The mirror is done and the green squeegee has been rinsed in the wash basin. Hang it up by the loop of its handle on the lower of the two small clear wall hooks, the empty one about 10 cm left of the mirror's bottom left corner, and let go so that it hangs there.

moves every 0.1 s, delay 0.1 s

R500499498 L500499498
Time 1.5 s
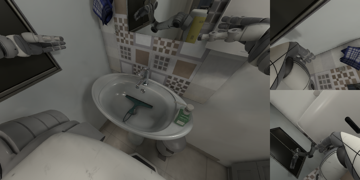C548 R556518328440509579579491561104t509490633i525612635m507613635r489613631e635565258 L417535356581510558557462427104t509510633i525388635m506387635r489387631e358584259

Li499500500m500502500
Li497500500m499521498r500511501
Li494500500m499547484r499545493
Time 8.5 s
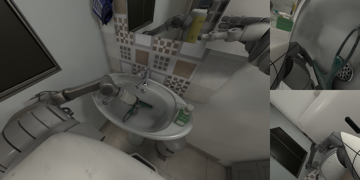C548 R556518328440509579579491561104t509490633i525612635m507613635r489613631e635565258 L496631340525586545413500549032t514482624i517416625m506453580r489457571e382598314

Le496473516
L501498499e496466520
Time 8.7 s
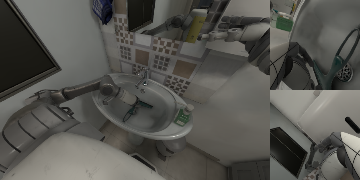C548 R556518328440509579579491561104t509490633i525612635m507613635r489613631e635565258 L496632340525586545413500549032t514482624i517416625m506453580r489457571e381597315

Le497466519
L500499499500500500500e499474514
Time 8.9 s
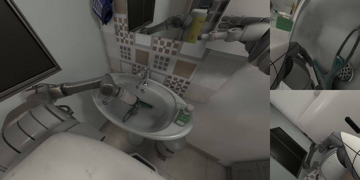C548 R556518328440509579579491561104t509490633i525612635m507613635r489613631e635565258 L497631340525586545413500549032t514482624i517416625m506453580r489457571e380589319

Le500487507
hold
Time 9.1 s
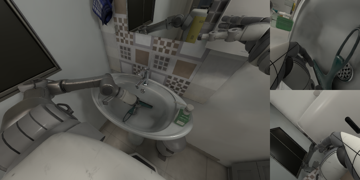C548 R556518328440509579579491561104t509490633i525612635m507613635r489613631e635565258 L496631340525586545413499549032t514482624i517416625m506453580r489457571e379583322

L500499498
hold
hold
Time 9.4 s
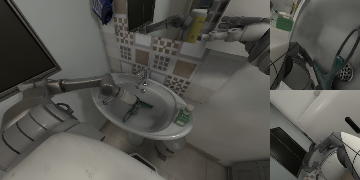C548 R556518328440509579579491561104t509490633i525612635m507613635r489613631e635565258 L496631340525586545413500549032t514482624i517416625m506453580r489457571e379582323

L502510502503499499500t501497498i500503498
L504521506505499498500t501495498i500505498
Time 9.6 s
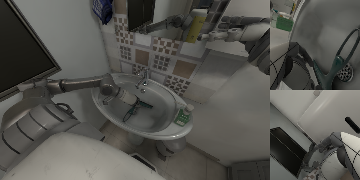C548 R556518328440509579579491561104t509490633i525612635m507613635r489613631e635565258 L496631340525586545413500549032t514482624i517416625m506453580r489457571e379582323

L504525505505499498500i500505499
L502523502504500499500i500505501
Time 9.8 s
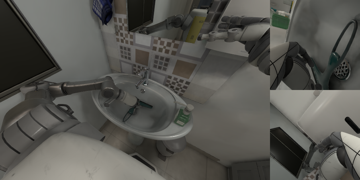C548 R556518328440509579579491561104t509490633i525612635m507613635r489613631e635565258 L497637342526583549412499548026t515479622i517419623m506453580r489457571e380586321

L501520499503500499500t500499500i500504500
L500515498t500499500i501505500e501508496
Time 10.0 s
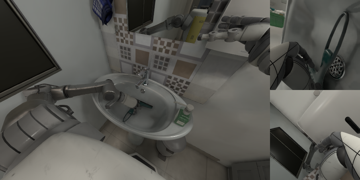C548 R556518328440509579579491561104t509490633i525612635m507613635r489613631e635565258 L498642342526582551412498548024t515478622i517422624m506453580r489457571e380590319

L499508497t501497500i501505500
Lt501496500i501505500
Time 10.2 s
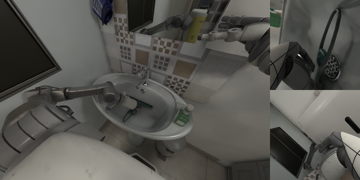C548 R556518328440509579579491561104t509490633i525612635m507613635r489613631e635565258 L498644342527581551412499548022t515477622i517424623m506453580r489457571e380591318

Lt501496500i501505500
Lt501496500i500505500
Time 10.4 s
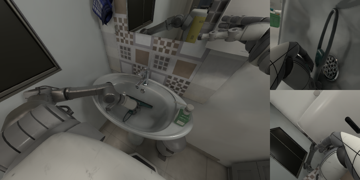C548 R556518328440509579579491561104t509490633i525612635m507613635r489613631e635565258 L498645342527581551412499548017t516474622i518428624m506453580r489457571e380591318

Lt501496500i500505500
Lt501496501i500499500
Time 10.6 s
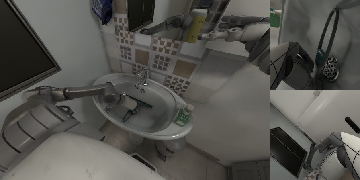C548 R556518328440509579579491561104t509490633i525612635m507613635r489613631e635565258 L498645342527581551412499548014t516472622i518430624m506453580r489457571e380591318

Lt501496500
Lt500497499i500505498
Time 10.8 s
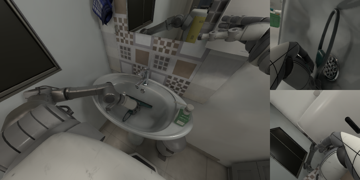C548 R556518328440509579579491561104t509490633i525612635m507613635r489613631e635565258 L498645342527581551412499548012t516470622i518430624m506453580r489457571e380591318

Lt501489496i502515494m500500497r500499497
L501498499t502481493i504522489r500500497
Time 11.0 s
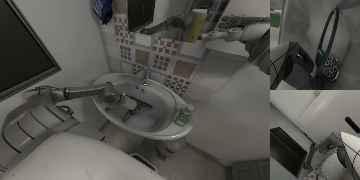C548 R556518328440509579579491561104t509490633i525612635m507613635r489613631e635565258 L498645342527581551412499548011t516469622i518430624m506453580r489457571e380591318

L500493499t502478492i505522489m500500496r500500497
L500485498t502477492m500500497r500500497
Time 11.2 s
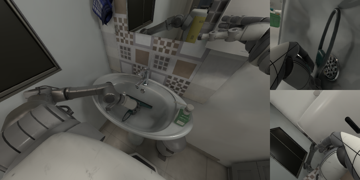C548 R556518328440509579579491561104t509490633i525612635m507613635r489613631e635565258 L498645342527581551412499548009t517469622i519433623m506453577r489456569e380591318

L499477497t502477491m500500497r500500497
L499473496t502477491m500500497r500500497
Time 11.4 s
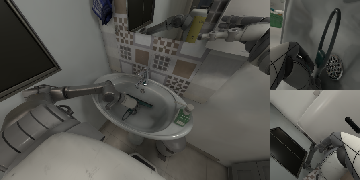C548 R556518328440509579579491561104t509490633i525612635m507613635r489613631e635565258 L498641342527581551412499548009t516469622i518433623m507453575r489456567e380590318

L499481497t502477491m500500497r500499497
L500492498t502477491m500500497r500499497
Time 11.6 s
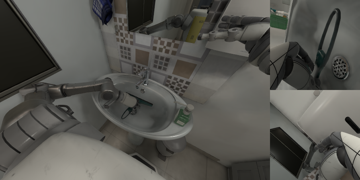C548 R556518328440509579579491561104t509490633i525612635m507613635r489613631e635565258 L497636341527581551412499548009t516469622i518433623m507453573r489456565e379587319

Lt502477491m500500497r500499497
Lt502477491m500499497r500499497
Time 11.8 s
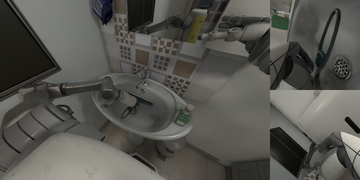C548 R556518328440509579579491561104t509490633i525612635m507613635r489613631e635565258 L497635341527581551412499548009t516469622i518433623m507453571r489455563e379586320

L500499498500501501500t502477491
L499496498502504505500t502477491m500499498r500499499
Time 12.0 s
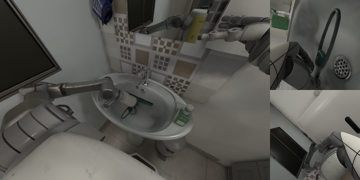C548 R556518328440509579579491561104t509490633i525612635m507613635r489613631e635565258 L497635341527582551412499548009t516469622i518433623m507453569r489455561e379586320

L498492498503507508500t502477491m500499499r500499499e509488516
L497489497504509511500t502477491e511485520
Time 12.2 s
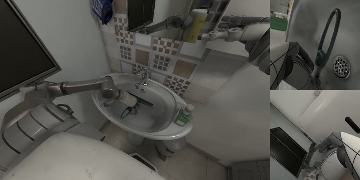C548 R556518328440509579579491561104t509490633i525612635m507613635r489613631e635565258 L497635341526582552414496550010t516469622i518433623m507452569r489454561e380586321

L496489497505510513500t502477491e513485522
L494488497505511514500t502477491
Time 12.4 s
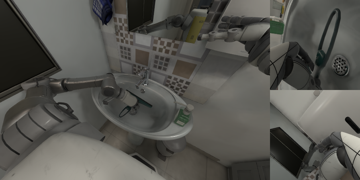C548 R556518328440509579579491561104t509490633i525612635m507613635r489613631e635565258 L496632340522582553419485557010t516469622i518433623m507452568r489454560e381582325

L493488498505511514500t502477491
L491487499505511514500t502477491
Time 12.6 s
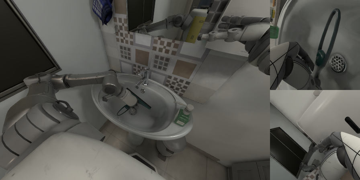C548 R556518328440509579579491561104t509490633i525612635m507613635r489613631e635565258 L494630340518582554426475562010t516469622i518433623m507452568r489454560e384579329

L491487499505511515500t502477491
L490487500505512515500t502477491
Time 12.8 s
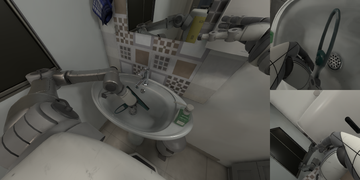C548 R556518328440509579579491561104t509490633i525612635m507613635r489613631e635565258 L492628340515582556434466567010t517469622i518433623m507452568r489454560e386576333

L489487502506512514500t502477491
L489487503506511514500t502477491
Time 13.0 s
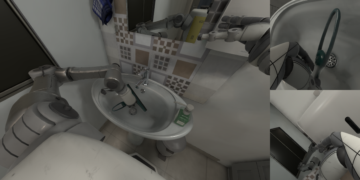C548 R556518327440509579579491561104t509490633i525612635m507613635r489613631e635565258 L491626340512581558441459570010t517469622i518433623m507452568r489454560e389573336

L488487504506511514500t502477491
L488486506505512514500t502477491
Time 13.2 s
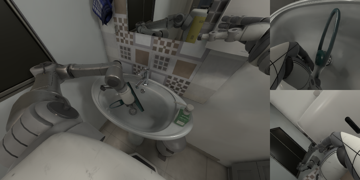C548 R556518327440509579579491561104t509490633i525612635m507613635r489613631e635565258 L487623342508579561455449573010t517469622i518433623m507452568r489454560e391571339

L488486507505512514500t502477491
L488486509505512514500t502477491
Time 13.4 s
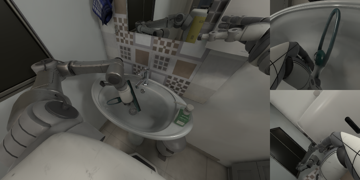C548 R556518327440509579579491561104t509490633i525612635m507613635r489613631e635565258 L485620343506577563467442574010t517469622i518433623m507452568r489454560e393568341

L488485511506512514500t502477491
L489485513506513513500t502477491
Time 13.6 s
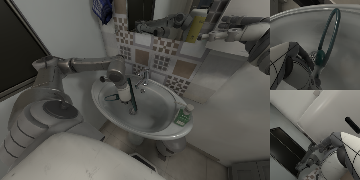C548 R556518327440509579579491561104t509490633i525612635m507613635r489613631e635565258 L483618345505576565476438575010t517469622i518433623m507452568r489454560e395565343

L490485514505513513500t502477491
L491484516505513513500t502477491
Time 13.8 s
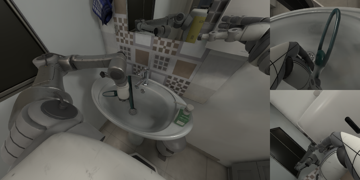C548 R556518327440509579579491561104t509490633i525612635m507613635r489613631e635565258 L479614349505573568492432573010t517469622i518433623m507452568r489454560e396562345

L492483518505513512500t502477491
L492483519505514512500t502477491
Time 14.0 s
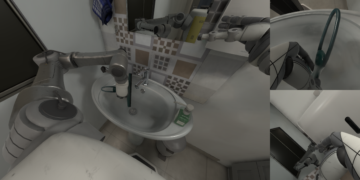C548 R556518327440509579579491561104t509490633i525612635m507613635r489613631e635565258 L478611351505572570502430572010t517469622i518433623m507452568r489454560e398560346

L492483520505514512500t502477491
L492483521505515511500t502477491
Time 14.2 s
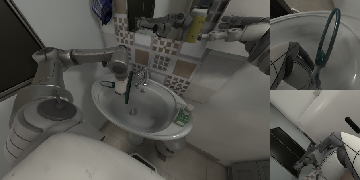C548 R556518327440509579579491561104t509490633i525612635m507613635r489613631e635565258 L476607357507569572519428567010t517469622i518433623m507452568r489454560e399557347

L493482522505515511500t502477491
L493482523504515511500t502477491
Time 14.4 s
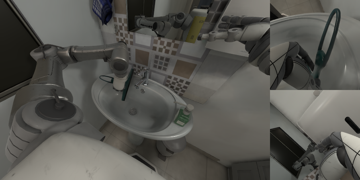C548 R556518327440509579579491561104t509490633i525612635m507613635r489613631e635565258 L474604362510568573532428562010t517469622i519433623m507452568r489454560e399554347

L494482524504515510500t502477491
L494482525504515510500t502477491e499476499
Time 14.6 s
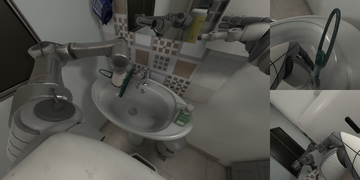C548 R556518327440509579579491561104t509490633i525612635m507613635r489613631e635565258 L473601366512567573541429558010t517469622i519433623m507452568r489454560e399551347

L493481525504515511500t502477491e499475499
L492481525504515511500t502477491e499481498
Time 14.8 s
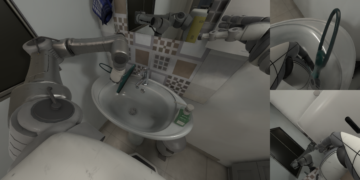C548 R556518327440509579579491561104t509490633i525612635m507613635r489613631e635564258 L472597371515566573552432551010t517469622i519433623m507452568r489454560e399546347

L492482524503515511500t502477491
L492483524502515511500t502477491
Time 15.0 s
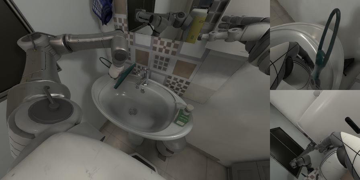C548 R556518327440509579579491561104t509490633i525612635m507613635r489613631e635565258 L470594377518566573563435543010t517469622i519433623m507452568r489454560e398542346

L492483525502515511500t502477491
L491483524503515511500t502477491
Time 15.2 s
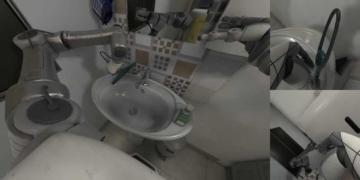C548 R556518327440509579579491561104t509490633i525612635m507613635r489613631e635565258 L468590383521567571574442533010t517469622i519433623m507452568r489454560e397540346

L491484523503515511500t502477491
L490486523503514511500t502477491
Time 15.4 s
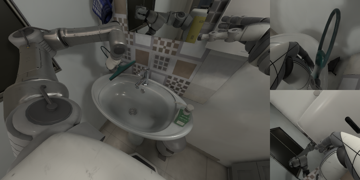C548 R556518327440509579579491561104t509490633i525612635m507613635r489613631e635565257 L467586389524568570582447523010t517469622i519433623m507452568r489454560e396537344

L490488523502514511500t502477491
L489490523502515512500t502477491
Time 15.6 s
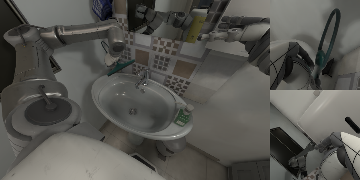C548 R556518327440509579579491561104t509490633i525612635m507613635r489613631e635565258 L465584394526569568588454513010t517469622i519433623m507452568r489454560e395536343

L489491522503515511500t502477491
L489492522503515511500t502477491i504521490
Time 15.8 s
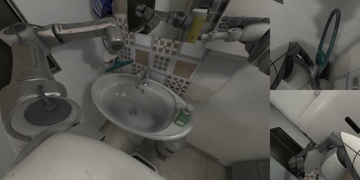C548 R556518327440509579579491561104t509490633i525612635m507613635r489613631e635565257 L462582399527571565592462503010t517469622i519433623m507452568r489454560e394534342

L489493521503515510500t502477491
L489494521503516510500t502477491
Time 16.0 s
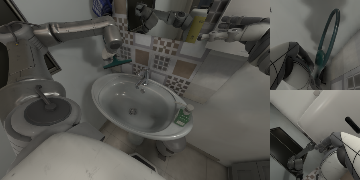C548 R556518327440509579579491561104t509490633i525612635m507613635r489613631e635565258 L460581404528572564595469492010t517469622i518433623m507452568r489454560e392533341

L489495520503516510500t502477491i504521489
L490496520503516510500t502477491
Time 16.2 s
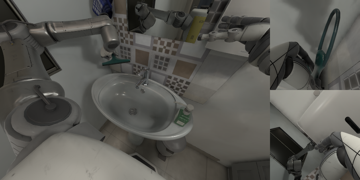C548 R556518327440509579579491561104t509490633i525612635m507613635r489613631e635565257 L457580408530573561595476481010t516469622i518433624m507452568r489454560e390532339

L491496519503516509500t502477491
L493496517503516508500t502478491
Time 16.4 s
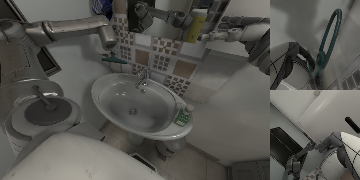C548 R556518327440509579579491561104t509490633i525612635m507613635r489613631e635565257 L455580413532574559594484470009t517468622i523434624m507452568r489454560e389531337

L494496515503515508500t502478491
L495497514503513507500t502478491
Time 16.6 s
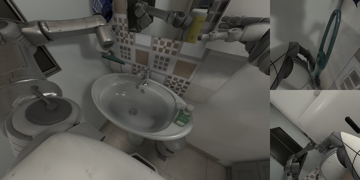C548 R556518327440509579579491561104t509490633i525612635m507613635r489613631e635565257 L454579417534576556591490459009t517468622i523434624m507452568r489454560e387530335

L497497511502511505500t503478491
L499498506502507503500t503478491
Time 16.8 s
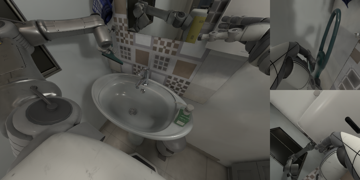C548 R556518327440509579579491561104t509490633i525612635m507613635r489613631e635565257 L453579420535577554587495451009t517468622i523434624m507452568r489454560e386529334

L500498501501503501500
hold
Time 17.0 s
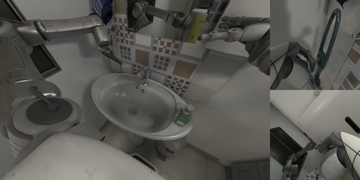C548 R556518327440509579579491561104t509490633i525612635m507613635r489613631e635565257 L453579421536577553585497447009t517468622i523434624m507452568r489454560e385529333

hold
hold
hold
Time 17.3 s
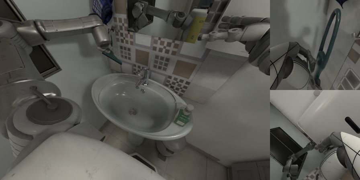C548 R556518327440509579579491561104t509490633i525612635m507613635r489613631e635565257 L453579421536577553585497447009t517468622i523434624m507452568r489454560e385529333

L501499498
hold
L501498498
L501498498
hold
Lt506478491i499521488
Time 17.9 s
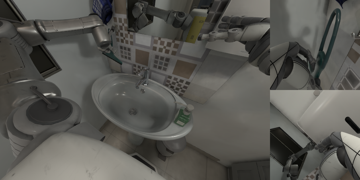C548 R556518327440509579579491561104t509490633i525612635m507613635r489613631e635565257 L453579421536577553585497447009t517468622i523434624m507452568r489454560e385529333

L503499501499497499500t506478491
L507499506498493499500t506478491
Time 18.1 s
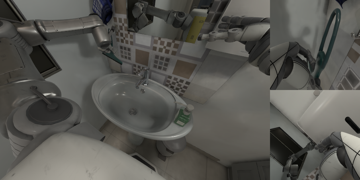C548 R556518327440509579579491561104t509490633i525612635m507613635r489613631e635565257 L453579421536577553585497447009t517468622i523434624m507452568r489454560e385529333

L511500512497490499500t507477491
L514500516497491500500t507477491i502521489
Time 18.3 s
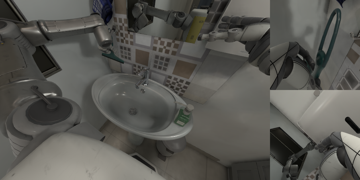C548 R556518327440509579579491561104t509490633i525612635m507613635r489613631e635565258 L454579422535577553586496449009t517468622i521433624m507452568r489454560e387530335

L514501517498494500500t507477491
L512501517t507477491
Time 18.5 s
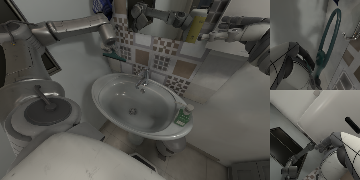C548 R556518327440509579579491561104t509490633i525612635m507613635r489613631e635565258 L456579425532578554589494456009t517468622i520433624m507452568r489454560e392533340

L509506513t507477490i504520489
L504512506t507477490
